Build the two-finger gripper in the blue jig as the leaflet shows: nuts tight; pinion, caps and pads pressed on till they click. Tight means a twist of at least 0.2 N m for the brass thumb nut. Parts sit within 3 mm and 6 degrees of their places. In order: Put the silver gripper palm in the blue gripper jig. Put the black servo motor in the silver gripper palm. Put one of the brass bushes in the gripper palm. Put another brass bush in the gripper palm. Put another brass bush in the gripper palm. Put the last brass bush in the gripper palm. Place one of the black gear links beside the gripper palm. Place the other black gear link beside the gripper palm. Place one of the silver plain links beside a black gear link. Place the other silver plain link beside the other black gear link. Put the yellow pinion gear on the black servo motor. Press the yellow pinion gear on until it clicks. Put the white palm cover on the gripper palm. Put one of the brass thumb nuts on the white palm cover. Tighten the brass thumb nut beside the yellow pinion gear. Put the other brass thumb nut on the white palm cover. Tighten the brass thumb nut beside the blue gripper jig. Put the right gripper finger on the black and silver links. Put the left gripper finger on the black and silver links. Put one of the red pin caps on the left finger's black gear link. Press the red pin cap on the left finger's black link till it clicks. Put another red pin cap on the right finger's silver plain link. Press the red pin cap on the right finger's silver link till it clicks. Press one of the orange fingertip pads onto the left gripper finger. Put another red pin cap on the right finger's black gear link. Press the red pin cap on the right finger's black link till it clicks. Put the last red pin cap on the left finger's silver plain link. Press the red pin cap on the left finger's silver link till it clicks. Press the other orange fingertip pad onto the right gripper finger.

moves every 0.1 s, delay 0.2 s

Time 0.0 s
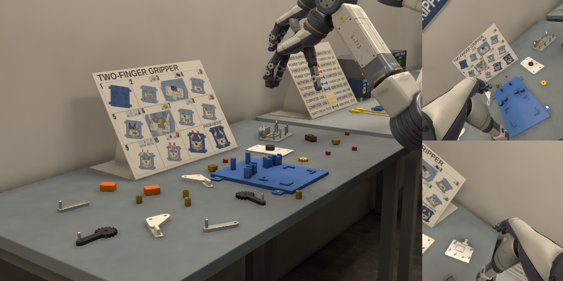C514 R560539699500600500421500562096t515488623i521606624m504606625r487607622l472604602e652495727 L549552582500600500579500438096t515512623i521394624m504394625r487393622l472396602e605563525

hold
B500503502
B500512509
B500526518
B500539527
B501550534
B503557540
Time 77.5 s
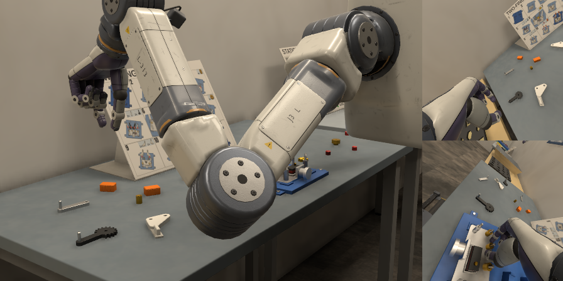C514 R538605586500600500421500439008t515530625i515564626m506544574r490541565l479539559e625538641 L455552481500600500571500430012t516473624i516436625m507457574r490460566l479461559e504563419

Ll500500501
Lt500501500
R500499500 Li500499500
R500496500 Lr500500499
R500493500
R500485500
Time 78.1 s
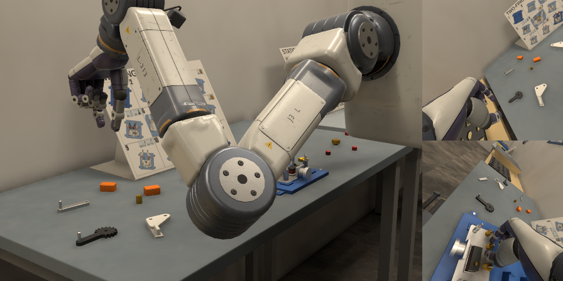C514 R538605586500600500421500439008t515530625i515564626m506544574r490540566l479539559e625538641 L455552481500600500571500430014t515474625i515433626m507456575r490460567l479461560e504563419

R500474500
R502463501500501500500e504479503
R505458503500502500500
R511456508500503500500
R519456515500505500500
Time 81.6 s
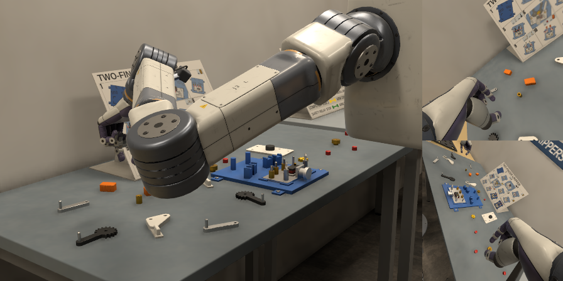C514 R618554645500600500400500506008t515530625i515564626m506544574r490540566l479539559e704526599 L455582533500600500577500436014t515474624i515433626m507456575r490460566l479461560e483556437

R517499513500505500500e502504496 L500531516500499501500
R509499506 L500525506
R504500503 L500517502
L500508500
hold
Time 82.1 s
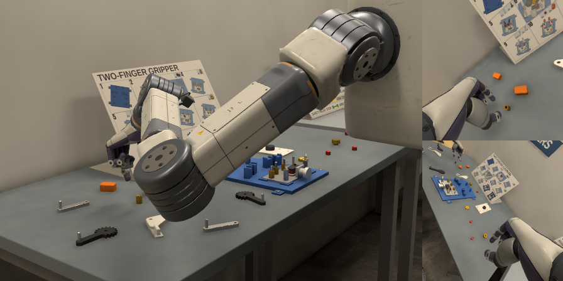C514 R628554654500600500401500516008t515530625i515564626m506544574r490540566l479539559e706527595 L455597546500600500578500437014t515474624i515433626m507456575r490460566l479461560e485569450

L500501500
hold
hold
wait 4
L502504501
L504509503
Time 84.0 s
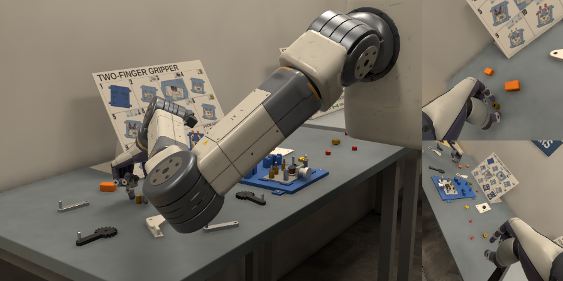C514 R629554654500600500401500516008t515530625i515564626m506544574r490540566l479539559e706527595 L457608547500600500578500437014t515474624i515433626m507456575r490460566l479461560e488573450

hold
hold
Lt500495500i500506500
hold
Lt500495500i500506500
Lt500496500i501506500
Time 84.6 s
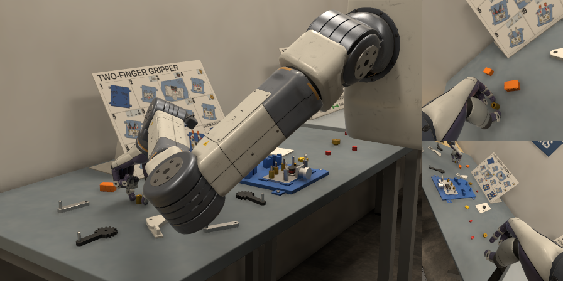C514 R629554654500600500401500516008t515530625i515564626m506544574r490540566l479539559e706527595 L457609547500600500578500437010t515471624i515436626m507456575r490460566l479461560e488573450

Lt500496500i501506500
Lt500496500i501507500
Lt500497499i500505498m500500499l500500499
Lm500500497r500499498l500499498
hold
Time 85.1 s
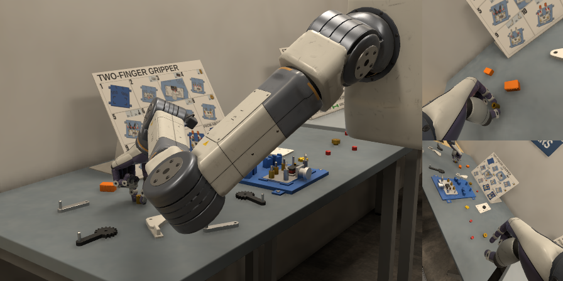C514 R629554654500600500401500516008t515530625i515564626m506544574r490540566l479539559e706527595 L457609547500600500578500437003t515468625i516442627m507456575r490460566l479461560e488573450

Li500503499m500500497r500500497l500500498
Lr500500498
hold
hold
L500498500
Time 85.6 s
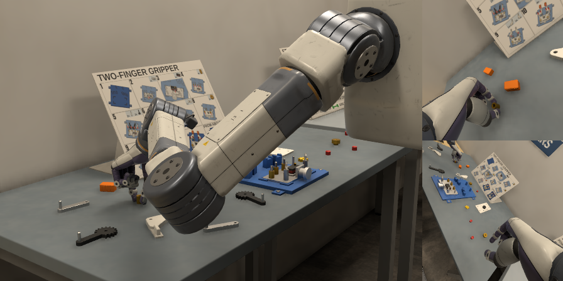C514 R629554654500600500401500516008t515530625i515564626m506544574r490540566l479539559e706527595 L457609547500600500578500437004t515468624i516442626m507456571r490460563l478461557e488573450

L500497500
L500493500
L501490500
L502479501500502500500
L506468504500505500500
L516461509500512500500
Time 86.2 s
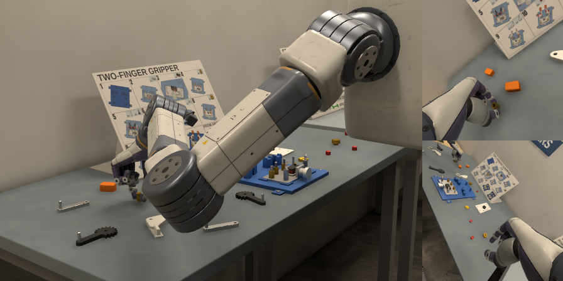C514 R629554654500600500401500516008t515530625i515564626m506544574r490540566l479539559e706527595 L457607547500600500578500437004t515468624i516442626m507456571r490459562l478461557e487573450

L529461516500520500500
L541470522500528500500
L548481526499534499500
L551492527500536499500
L552497528500537499500
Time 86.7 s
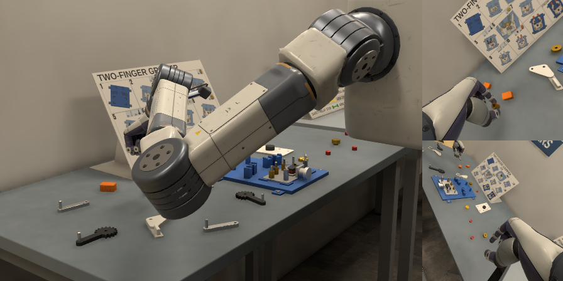C514 R629554654500600500401500516008t515530625i515564626m506544574r490540566l479539559e706527595 L467591553499600500560501420004t515468624i516442626m507456571r490459562l478461557e483568454

L552500528500537500500
L552500529500538500500
L552500529500538499500
L553500529500538499500
L553500529500537499500
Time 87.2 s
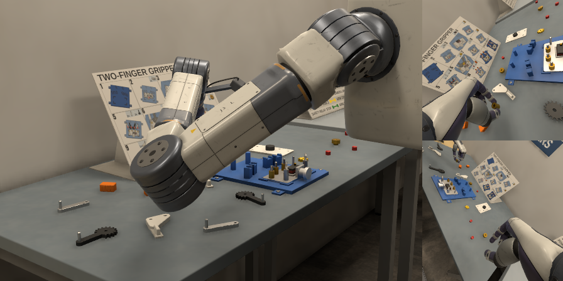C514 R629554654500600500401500516008t515530625i515564626m506544574r490540566l479539559e706527595 L489588565499600500510500400004t515468624i516442626m507456571r490459562l478461557e481570467

L553500528501537499500
L553500528501537499500
L553500528500538500500
L552500528500537500500
L552499529500537500500
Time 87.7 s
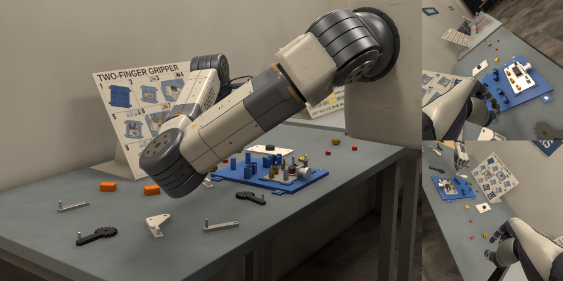C514 R629554654500600500401500516008t515530625i515564626m506544574r490540566l479539559e706527595 L515588579500600500449500414004t515468624i516442626m507456571r490459562l478461557e482572489

L552499528500536499500
L550500527500535500500
L542504522500530500500
L533507517501524500500
L519513510501514499500
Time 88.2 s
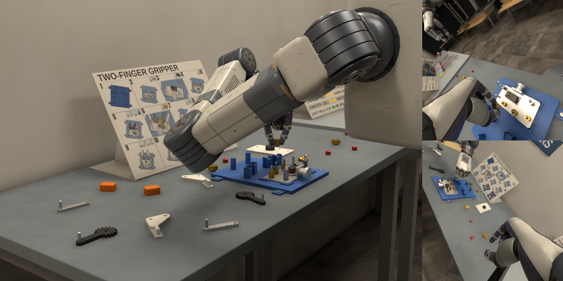C514 R629554654500600500401500516008t515530625i515564626m506544574r490540566l479539559e706527595 L542588593500600499406500465004t515468624i516442626m507456571r490459562l478461557e492569518

L509516505500507499500
L502514501500502500500
L501508501
L500504500
hold
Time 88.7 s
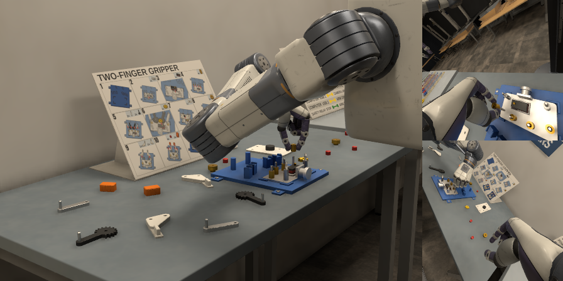C514 R629554654500600500401500516008t515530625i515564626m506544574r490540566l479539559e706527595 L552594598500600499401500488004t515468624i516442626m507456571r490459562l478461557e499568527

hold
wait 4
L500500501
L500501502
L501502502
L501504501
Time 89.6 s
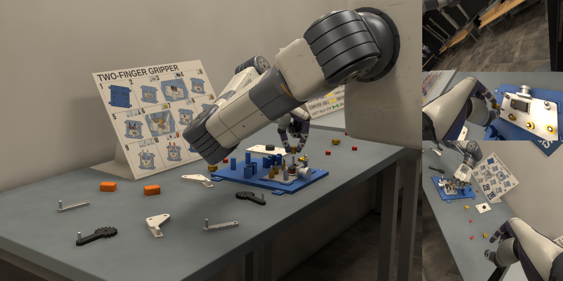C514 R629554654500600500401500516008t515530625i515564626m506544574r490540566l479539559e706527595 L552595598500600500401500488004t515468624i516442626m507456571r490459562l478461557e499569527

L500504500
L499505499
L499505499
L500506500
L501506500
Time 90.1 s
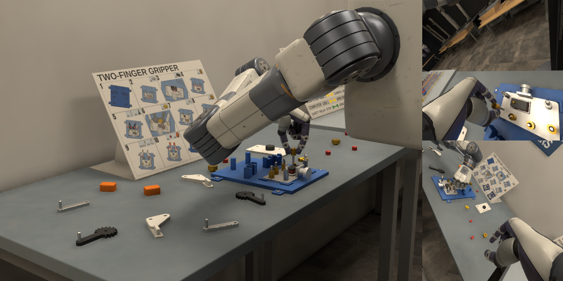C514 R629554654500600500401500516008t515530625i515564626m506544574r490540566l479539559e706527595 L552597599500600500401500488004t515468624i516442626m507456571r490459562l478461557e500569527

L501508500
L500509500
L500510500
L500510500
L500509500
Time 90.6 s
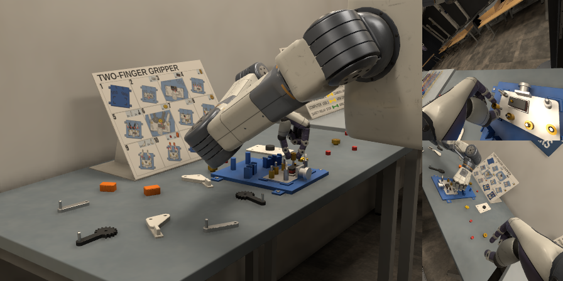C514 R629554654500600500401500516008t515530625i515564626m506544574r490540566l479539559e706527595 L552600599500600500401500488004t515468624i516442626m507456571r490459562l478461557e500571526

L500507500
L500506500
L500504500
L500503500
hold
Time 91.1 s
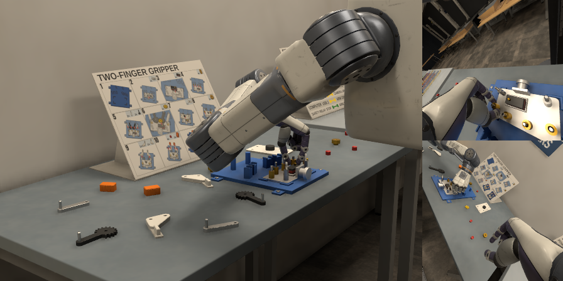C514 R629554654500600500401500516008t515530625i515564626m506544574r490540566l479539559e706527595 L552604599500600500401500488004t515468624i516442626m507456571r490459562l478461557e501572525

hold
hold
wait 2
Lt501498499i500502499
Lt500499500i500501500
Lt500502500i500498500
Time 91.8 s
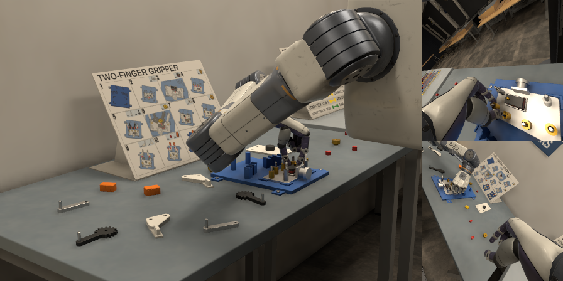C514 R629554654500600500401500516008t515530625i515564626m506544574r490540566l479539559e706527595 L552605599500600500401500488004t515468624i516442626m507456571r490459562l478461557e501573525

Lt500504500i500496500
hold
Lt500501500i499495500m500500501r500500501l500500501
Lt500499500i499497500m500500502r500500502
Lt500498500l500500502
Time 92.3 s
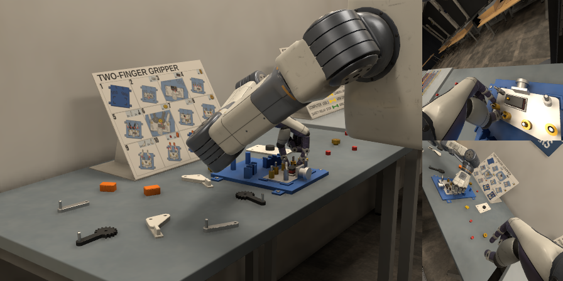C514 R629554654500600500401500516008t515530625i515564626m506544574r490540566l479539559e706527595 L552605599500600500401500488009t515472624i516439626m507456571r490459562l478461557e501573525

Lm500500502r500500502
L500499500l501500501
L500497500r500500501
L500494500
L500488500
L500477500
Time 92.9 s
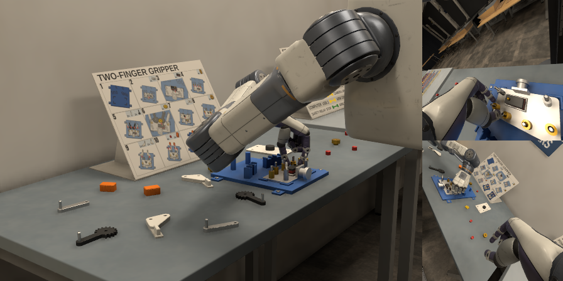C514 R629554654500600500401500516008t515530625i515564626m506544574r490540566l479539559e706527595 L552604599500600500401500488009t515470624i515436626m507456574r490459565l479461559e501572525

L500466500
L500459500
L500458500
L500461500
L500468500
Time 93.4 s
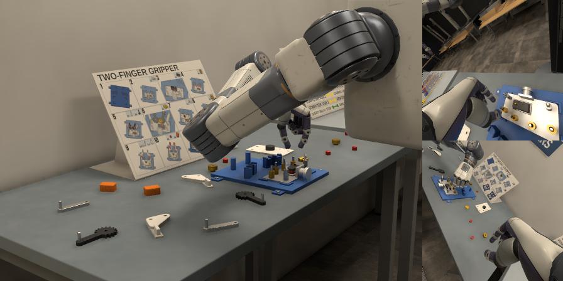C514 R629554654500600500401500516008t515530625i515564626m506544574r490540566l479539559e706527595 L552592599500600500401500488009t515470624i515436626m507456574r490459566l479461559e499568528

L500482500
L500493500
hold
hold
hold
Lt500502501i500497501
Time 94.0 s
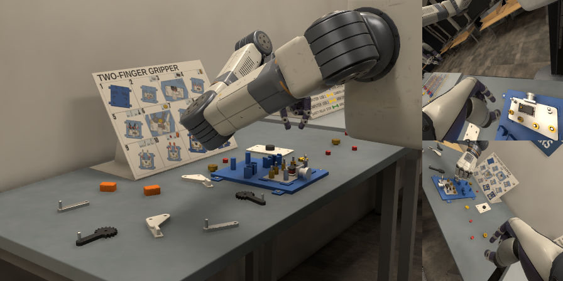C514 R629554654500600500401500516008t515530625i515564626m506544574r490540566l479539559e706527595 L552580599500600500401500488009t515470624i515436626m507456574r490459566l479461559e498562531

Lt500513502i499485502
Lt500527502i499471501
Lt500535498i500466497
Lt500528496i501475496
hold
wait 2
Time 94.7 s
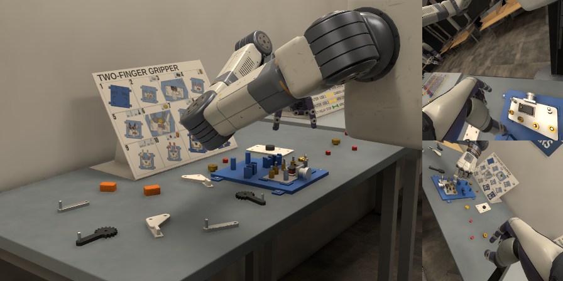C514 R629554654500600500401500516008t515530625i515564626m506544574r490540566l479539559e706527595 L552580599500600500401500488063t515505625i515399625m507456574r490459566l479461559e498562531

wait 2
L499500500500499500500
L496501500500498499500
L491503499500496498500
L486505498500494498500e491503487
L481507496501491498500e486503481
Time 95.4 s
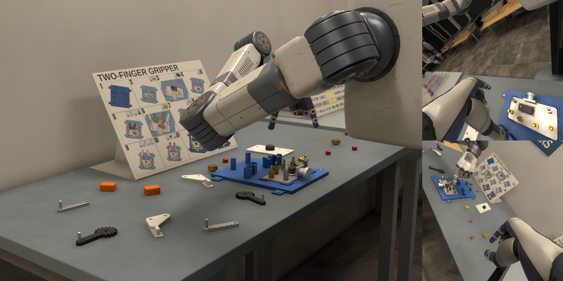C514 R629554654500600500401500516008t515530625i515564626m506544574r490540566l479539559e706527595 L551580599500600500401500487071t515512623i515395624m507456574r490459566l479461559e498563531

L477508495501489497500e484505476
L472510493501487496500e483508471
L467510491501485496500e482508467
L462512488501483496500e481508461
L459512486501481496500e481508457
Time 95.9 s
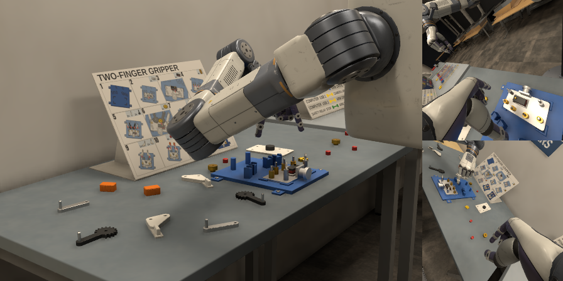C514 R629554654500600500401500516008t515530625i515564626m506544574r490540566l479539559e706526595 L542583597505600502404505472071t515512623i515395624m507456574r490459566l479461559e492565521

L456512482501480496500e481506452
L453511478502479497500e482504447
L451511474502478497500e483501442
L450510470502477498500e485497439
L450508467502477498500e488493437
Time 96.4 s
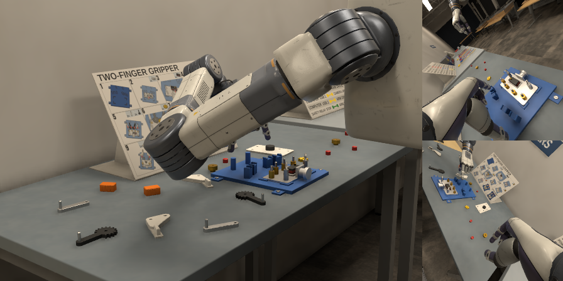C514 R629554654500600500401500516008t515530625i515564626m506544574r490540566l479539559e706526595 L520589589510599507420512441071t515512623i515395624m507456574r490459566l479461559e483568500

L449506463502477499500e491489435
L450504460501477500500e493484436
L451502457501477501500e496478436
L454498456500478502500e498471438
L455498453499477502500e502467440
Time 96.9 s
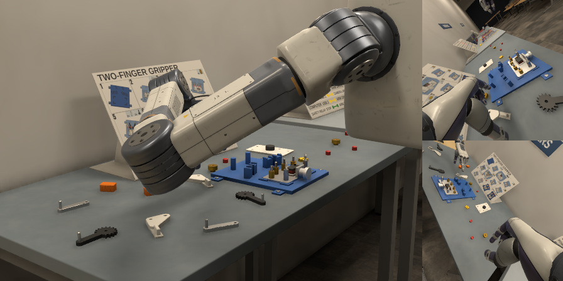C514 R629554654500600500401500516008t515530625i515564626m506544574r490540566l479539559e706526595 L498592573509599513445516418071t515512623i515395624m507456574r490459566l479461559e477564469

L452499450495475501500e504462444
L450501447493472500500e507459448
L449499445492470499500e509454453
L453497443493469498500e513454456
L456492443494470498500e516455460
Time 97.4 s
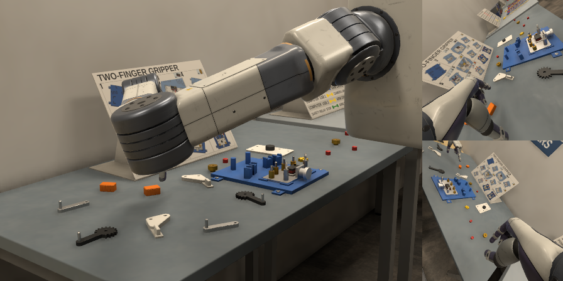C514 R629554654500600500401500516008t515530625i515564626m506544574r490540566l479539559e706526595 L474592550502599511483511402071t515512623i515395624m507456574r490459566l479461559e478548441

L460490444496471499500e519457464
L464488446497473500500
R500500500 L468486448498475501500
L472484451498477501500
L476483454499478501500
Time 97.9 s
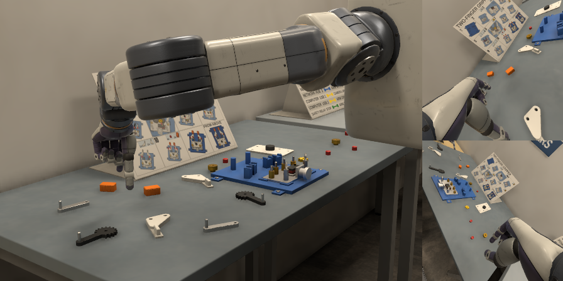C514 R629554654500600500401500516008t515530625i515564626m506544574r490540566l479539559e706526595 L454588523501600503532502405071t515512623i515395624m507456574r490459566l479461559e486526422

L480483458500480501500e524470481
L484484462501483501500
L486485467501485502500
L489487472501487502500
L492489477501490501500
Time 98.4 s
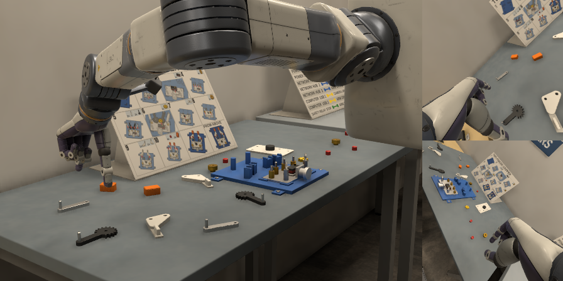C514 R629554654500600500401500516008t515530625i515564626m506544574r490540566l479539559e706526595 L442580499498600503565503424071t515512623i515395624m507456574r490459566l479461559e497510412

L494491483501493501500
L496494488500495500500
L498497494500497500500
R500500500
hold
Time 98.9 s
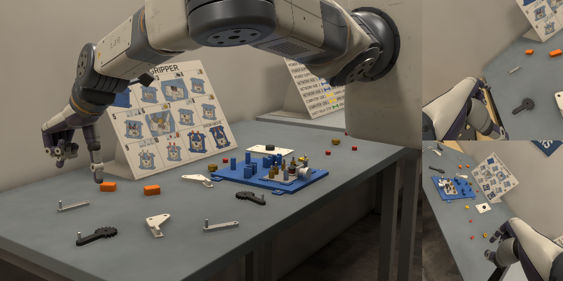C514 R629554654500600500401500516008t515530625i515564626m506544574r490540566l479539559e706526595 L438575490496600503575505434071t515512623i515395624m507456574r490459566l479461559e504503409

L500500500
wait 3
Lt500492502i500508502
L500500500500500501500t501484500i500517499
L500503500t500484497i500515497
L500508500t500488493i500512490
L500516500t501489486i501512484
L500524500t501490486i501511487
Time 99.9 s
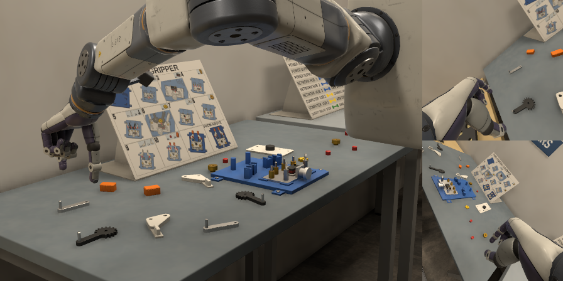C514 R629554654500600500401500516008t515530625i515564626m506544574r490540566l479539559e706526595 L438575490496600503575506434048t515497623i515411623m507456574r490459566l479461559e504502409

L500531499t501489490i501510493
L500533500t501489496i501509499
L500534500t501494499i501505500
L500535500t500498500i500504500
L500535499i500502500
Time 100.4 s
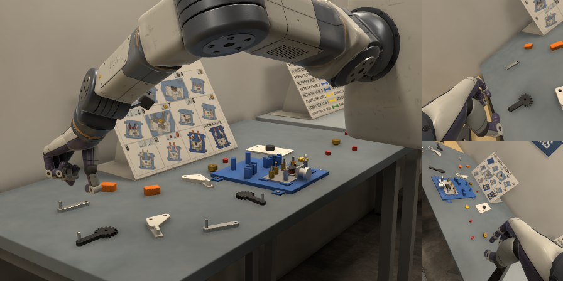C514 R629554654500600500401500516008t515530625i515564626m506544574r490540566l479539559e706526595 L438587490496600504575506434021t517479607i517429608m507456574r490459566l479461559e501505410

L500532500
L500525500t500496500
L500518501t500499499i500502499
L499509500t501497500i500501500
L500504499t500499500i500502500m500500499
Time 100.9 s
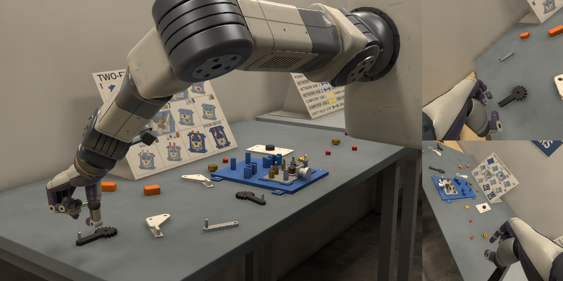C514 R629554654500600500401500516008t515530625i515564626m506544574r490540566l479539559e706526595 L438602490496600504575505434016t517476607i517433608m507456574r490459566l479461559e496512413

Lt500498500i500499500m500500501
L500500500i500499500
hold
hold
hold
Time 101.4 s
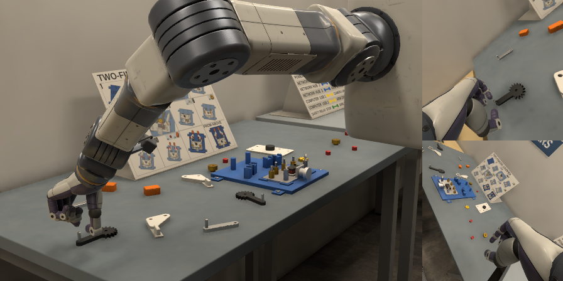C514 R629554654500600500401500516008t515530625i515564626m506544574r490540566l479539559e706526595 L438605490496600504575506434013t517473606i517433607m507456574r490459566l479461559e495513413

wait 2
L502503505
L503506511
L504508515
L504508515
L504508515
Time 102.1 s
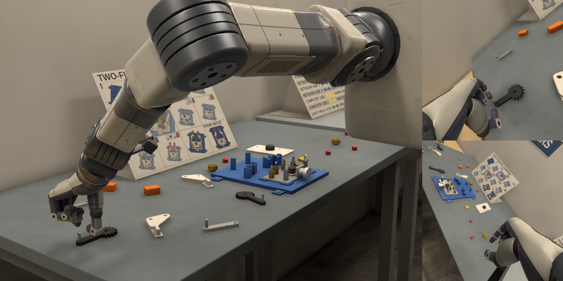C514 R629554654500600500401500516008t515530625i515564626m506544574r490540566l479539559e706526595 L439606492496600504575506434013t517473606i517433607m507456575r490459566l479461559e494515414

L504508514
L502509509
L501510504
L500510500
L500509500
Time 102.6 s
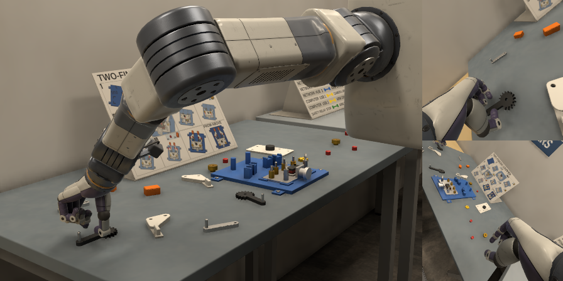C514 R629554654500600500401500516008t515530625i515564626m506544574r490540566l479539559e706526595 L440610498496600504575506434013t517473606i517433607m507456575r490459566l479461559e491520416

L500507500
L500506500
L500504500
Lr500500501
L500503499
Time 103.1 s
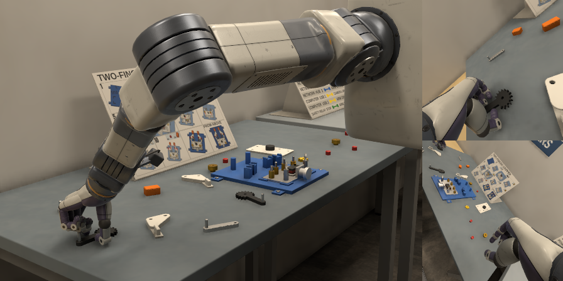C514 R629554654500600500401500516008t515530625i515564626m506544574r490540566l479539559e706526595 L440614498495600504575506434013t517473606i517433607m507456575r490459565l479461559e490522417

Lt501501500
hold
Lt501501501
hold
Lt501502502
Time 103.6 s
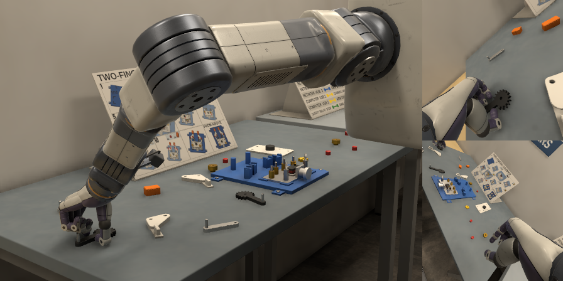C514 R629554654500600500401500516008t515530625i515564626m506544574r490540566l479539559e706526595 L440614498495600503575506434013t517472605i517433607m507456575r490460566l479461559e490522418

Lt500496501i500505500
L500501500
L500500500i500505500
Li501505500
Lt501498500i501505500
Lt501498500i501505500
Lt501501500i500501500
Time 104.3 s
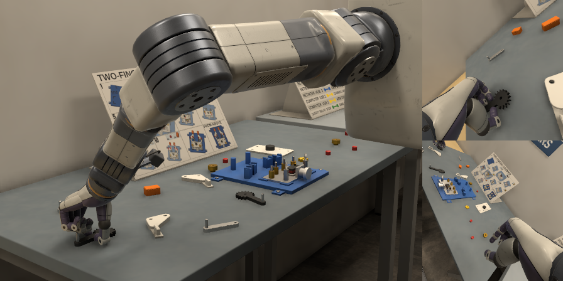C514 R629554654500600500401500516008t515530625i515564626m506544574r490540566l479539559e706526595 L440614498496600503575506434006t517468606i518439608m507456575r490460566l479461559e490522417

Lt500499499i500502498m500500498r500500498l500500499
Lm500500497r500500497l500500498
Lt500497499i500503499m500500497l500500497
Lm500500497r500500497
Lm500500497l500499498
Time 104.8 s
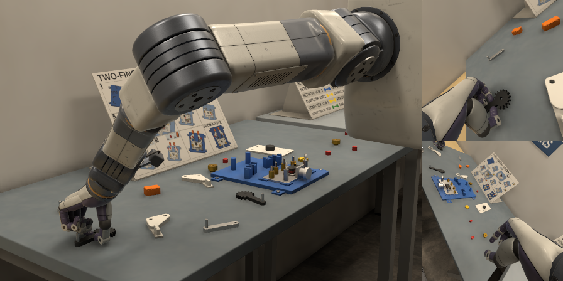C514 R629554654500600500401500516008t515530625i515564626m506544574r490540566l479539559e706526595 L440614498496600504575506434004t518468606i518442607m507456573r490460565l479461559e490522417

Lm500500497r500499498
hold
hold
L500499500
L500497500
L500494500
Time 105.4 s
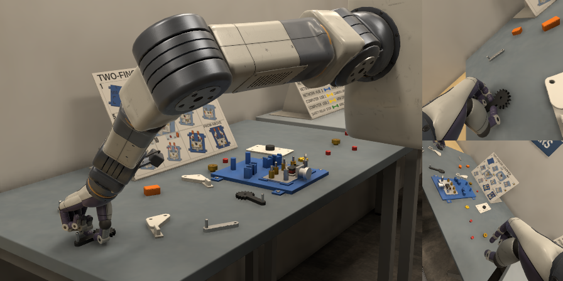C514 R629554654500600500401500516008t515530625i515564626m506544574r490540566l479539559e706526595 L440614498496600504575506434003t518467606i518442608m507456568r490459561l478460555e490522417

L500489500
L501479501
L503468504500501500500
L511460511500504500500
L520459520500508500500
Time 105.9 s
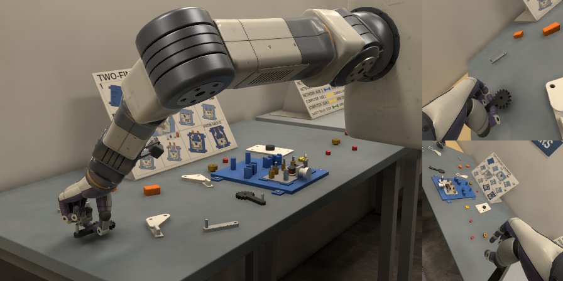C514 R629554654500600500401500516008t515530625i515564626m506544574r490540566l479539559e706526595 L441608499496600504575506434003t518467606i518442608m507456568r490459561l478460555e491520416

L530467529500512500500
L537477537500515499500
L541489541500517499500
L542496543500517499500
L543500543500517500500
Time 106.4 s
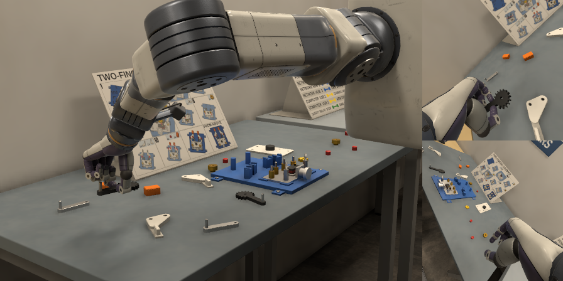C514 R629554654500600500401500516008t515530625i515564626m506544574r490540566l479539559e706526595 L453592511496600504563506423003t518467606i518442608m507456568r490459561l478460555e493516415

L544500543500517500500
L544500543500517500500
L543500543500517500500t499499499i501504498r499500499l500500499e479529530
L543500543500517500500e479530535
L543500543500518500500e480530539
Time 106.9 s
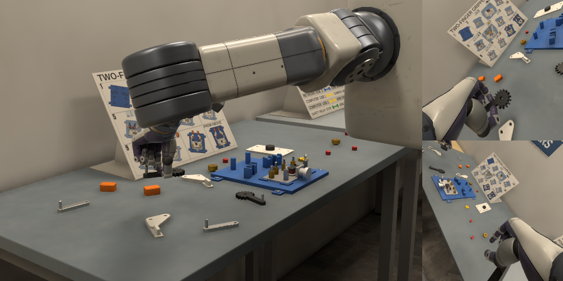C514 R629554654500600500401500516008t515530625i515564626m506544574r490540566l479539559e706526595 L472592529497600504541505409003t518467606i518442608m507456568r490459561l478460555e485529423

L544501542500518499500e483534543
L543500542500517499500e485533547
L543500543501517499500e487530551
L543500543501517500500e489526555
L543500542500517500500
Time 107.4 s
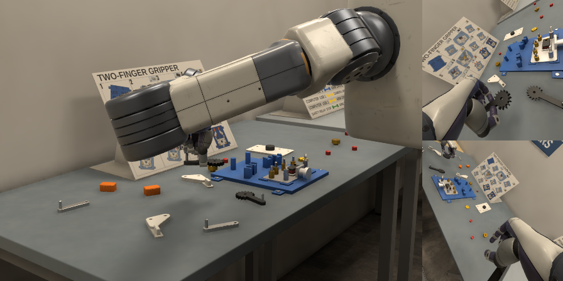C514 R629554654500600500401500516008t515530625i515564626m506544574r490540566l479539559e706526595 L495592552499600505511505401003t517467606i519442608m507456568r490459560l478460554e476544443

L543500543500517500500
L543500543500517500500
L543501542500517500500
L542500541501517500500
L539501538501516500500
